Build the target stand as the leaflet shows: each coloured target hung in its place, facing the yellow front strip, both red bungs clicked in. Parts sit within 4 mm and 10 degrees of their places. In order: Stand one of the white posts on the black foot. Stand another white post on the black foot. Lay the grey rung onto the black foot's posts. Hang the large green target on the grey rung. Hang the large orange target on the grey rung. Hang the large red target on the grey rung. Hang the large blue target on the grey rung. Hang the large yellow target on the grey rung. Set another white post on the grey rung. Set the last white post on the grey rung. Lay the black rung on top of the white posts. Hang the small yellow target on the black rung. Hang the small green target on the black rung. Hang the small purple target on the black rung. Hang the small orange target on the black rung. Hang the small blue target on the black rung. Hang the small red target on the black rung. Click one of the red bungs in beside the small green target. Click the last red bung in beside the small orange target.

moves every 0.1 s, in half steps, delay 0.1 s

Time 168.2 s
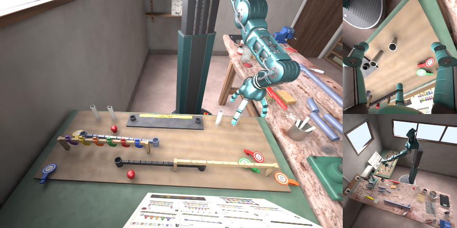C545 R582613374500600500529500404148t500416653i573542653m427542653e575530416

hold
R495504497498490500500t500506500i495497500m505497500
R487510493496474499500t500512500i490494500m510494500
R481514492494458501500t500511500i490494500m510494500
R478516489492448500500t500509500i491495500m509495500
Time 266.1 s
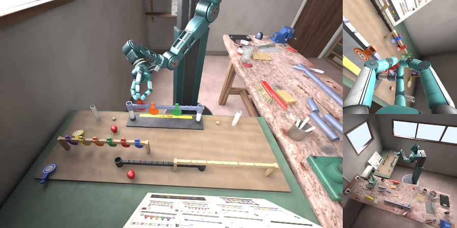C545 R466604388494544411412456484009t500485652i506504649m487507653e501602471

Rt500507497m508493495
Ri498499499m508493495
R500504502500500502500t500508497m509493495
R501512504i498499499m509493494
R502518502500500502500m509493495
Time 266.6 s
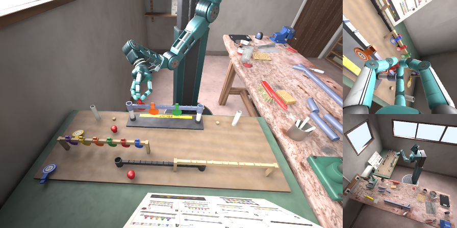C545 R466605388494544410412455484007t500485652i505503648m488507652e501602471

R501516494i501500500m508493495
R502516492t500507497i501501501m507494496
R501518496t500506497i502501501m507494496
R500518500m506495497
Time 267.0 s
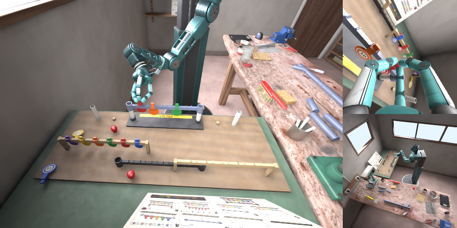C545 R466609388493544410412454484008t500485652i505503648m487507652e502604472

R502516502i502501501m506495497
R502510502m506495497
Rm507494496
Ri499500500m507494496
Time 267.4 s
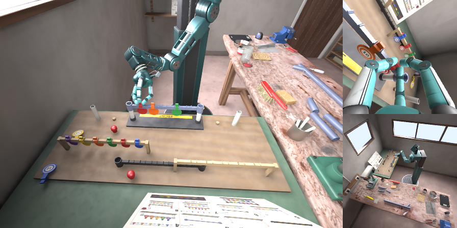C545 R466612388493544410412454484009t500485652i507504649m487507653e503605472

Rm507494496
Rm507494496
R500500500t500503499m504497498
R500502500t500500501i501500500m501500500
Rt500499500i502501500m499500500
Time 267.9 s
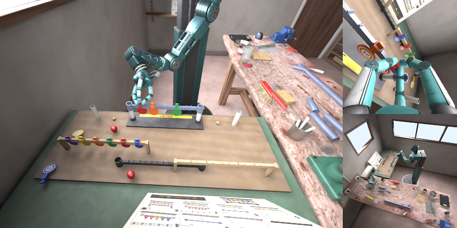C545 R466612388493544410412454484009t500485652i506504649m487508653e503605472

Rt500498500i503502501m499501500
R500490500t500497499i503502500m498501499
R502470498498500500500t500496500i503502500m498501499
R513444497493504496500t500493500i508505501m494504499
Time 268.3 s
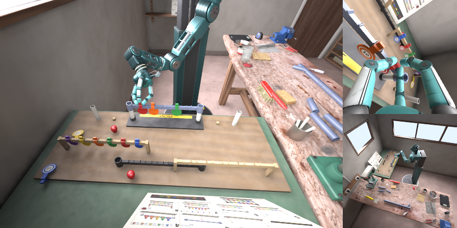C545 R466611388493544410412455484014t500483652i509505649m485509653e503605472

R530426497488510491500t500495501i509505503m495503500
R554422496485512484500t500497500i508505503
R582426498486512478500
R602442503491510475500
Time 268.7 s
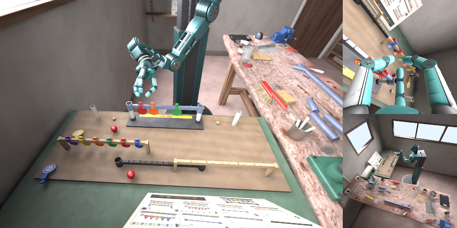C545 R473596387490538408409460493028t500477653i517510651m480512652e505606472

R616460506496506472500
R621476507502500474500i501501500
R623488510505496477500
R622498514507494477500
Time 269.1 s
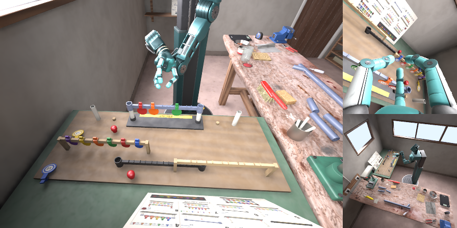C545 R497587388492537407403477499030t500477652i519511652m480512652e514612471

R622506516511492480500
R622512516514490483500
R620516515514488485500
R619520517516486485500
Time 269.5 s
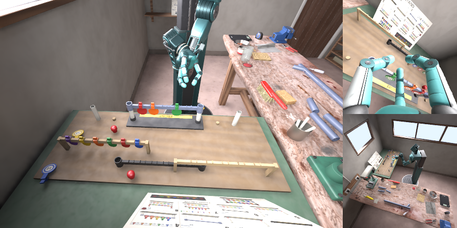C545 R524588392503545411401492493030t500477652i520512652m480512652e525617470

R619520519517484488500
R619522519519484488500
R618524521521484488500
R618526521521484488500
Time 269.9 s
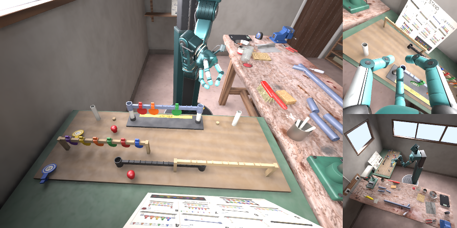C545 R550593396516555418402503483030t500477652i520512652m480512652e536619469

R616524521521484490500
R616524521523484491500
R616526523525484491500
R614526522524484493500
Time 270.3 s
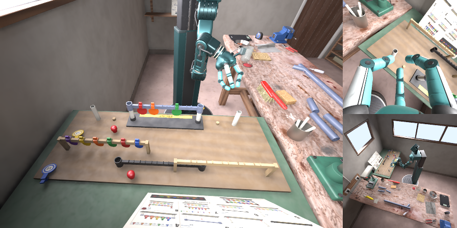C545 R577598401529566431405514473030t500477652i520512652m480512652e547621468

R612524522524484493500
R598520520522484493500
R578518516517488496500
R551512510511492496500
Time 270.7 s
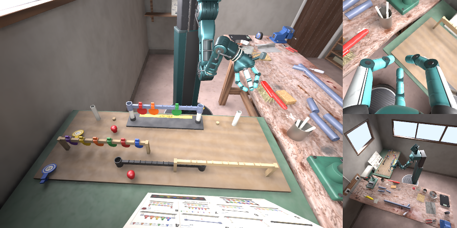C545 R601604406539576448409524466030t500477652i520512652m480512652e558620466

R523504505
hold
hold
hold
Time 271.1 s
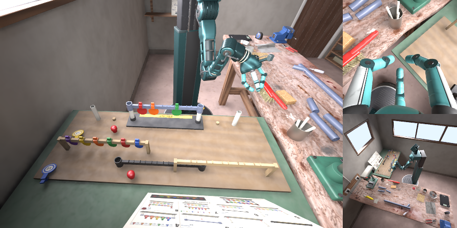C545 R608606408542578453411527464030t500477652i520512652m480512652e561620466

hold
hold
B500500497
B500500493
B500500487
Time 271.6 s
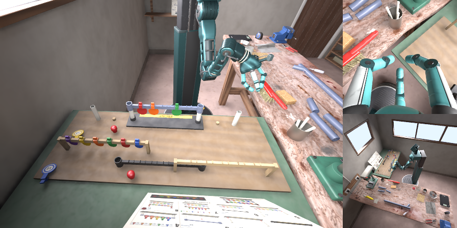C545 R607606408542577453411527464030t500477652i520512652m480512653e561620466

B500500481
B500500476
R498500500 B500500471
B500500466
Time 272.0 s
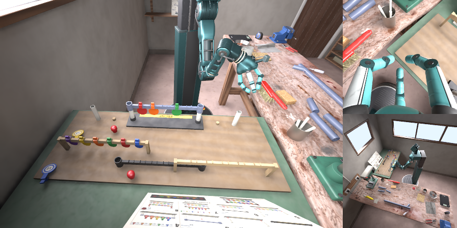C545 R601606405540577451409527469030t500477652i520512652m480512652e557620466

B500500462
B500500457
B500500452
B500500448
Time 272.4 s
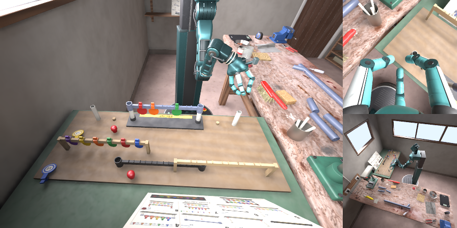C545 R587606399534577447406527480030t500477652i520512652m480512652e550620465

R498500500 B500500444
B500500440
B500500436
B500500433
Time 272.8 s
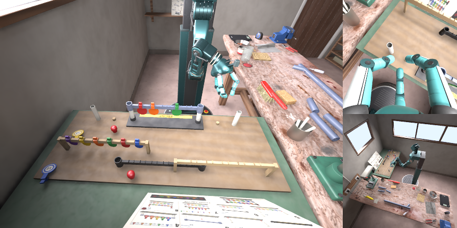C545 R564606395524577442404527496030t500477652i520512652m480512652e539620465

B500500429
B500500426
B500500424
B500500422
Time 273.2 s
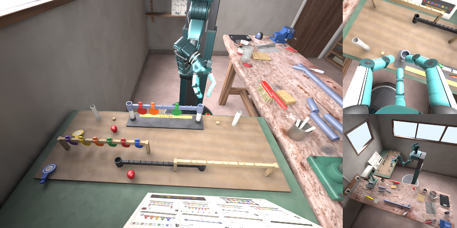C545 R535606394512577438405527516030t500477652i520512652m480512652e526620469

B500500420
B500500417
B500500416
B500500415
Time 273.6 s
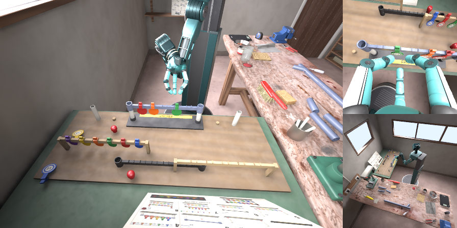C545 R503606401496577437412527539030t500477652i520512652m480512652e512620475

B500500414
B500500413
B500500413
B500500414
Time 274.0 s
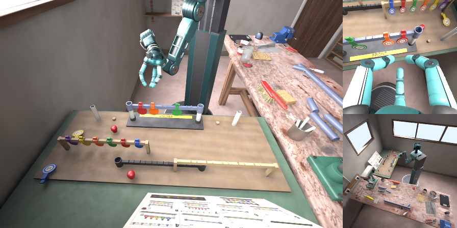C545 R472606417480577440425527560030t500477652i520512652m480512652e500620486

B500500414
B500500415
B500500416
B500500417
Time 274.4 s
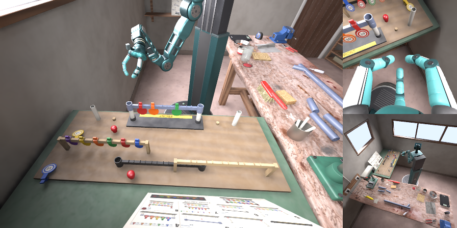C545 R446606440465577447443527577030t500477652i520512652m480512652e491620500

B500500419
B500500422
B500500425
B500500428
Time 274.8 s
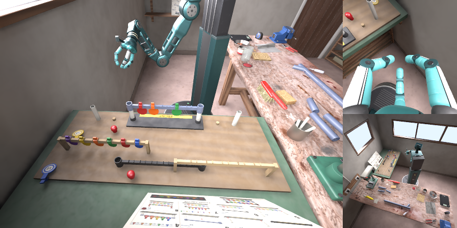C545 R427606467453577457463527589030t500477652i520512652m480512652e486620514

B500500430
B500500433
B500500437
B500500441
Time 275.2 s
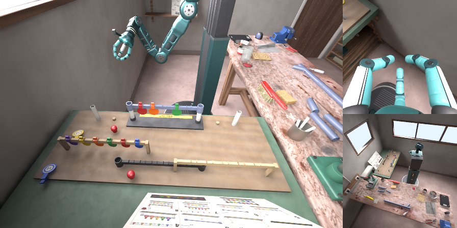C545 R417606494445577468483527595030t500477652i520512652m480512652e484620528

B500500445
B500500449
B500500453
B500500458
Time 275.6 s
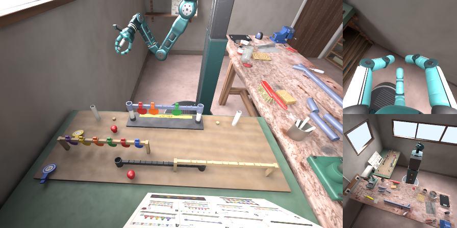C545 R413606517441577478499527596030t500477652i520512652m480512652e485620539

B500500463
R500500498 B500500468
B500500473
B500500478
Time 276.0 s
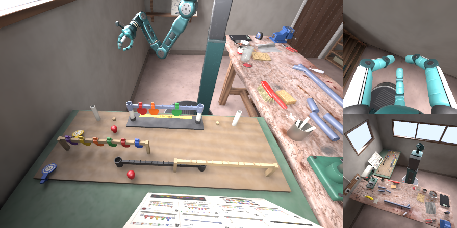C545 R413606532439577485510527596030t500477652i520512652m480512652e487620546

B500500483
R498500498 B500500488
B500500493
B501500499
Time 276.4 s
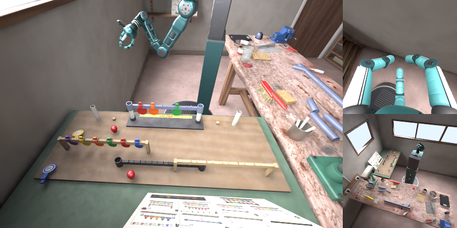C545 R413606539438577488516527595030t500477652i520512652m480512652e488620549

B504500507
B508500515
B513500523
B518501531
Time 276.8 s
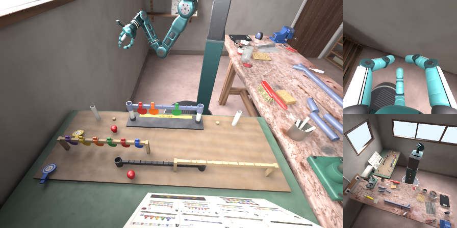C545 R412606538438577487514527595030t500477652i520512652m480512652e486620548

B523501538
R498500498 B527501544
B531501550
B534502557
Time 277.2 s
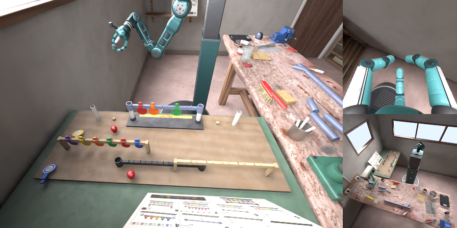C545 R402606524440577481504527596030t500477652i520512652m480512653e475620543

B538502563
R498502498 B541503567
B543503572
B545503574
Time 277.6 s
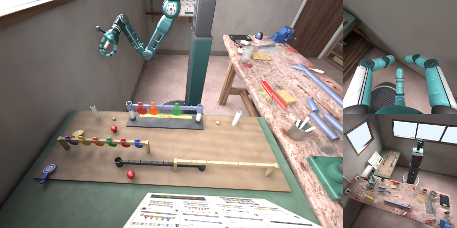C545 R389606500444577469486527595030t500477652i520512652m480512652e457620532

B548504577
B549504580
B550504582
R500500498 B550504582
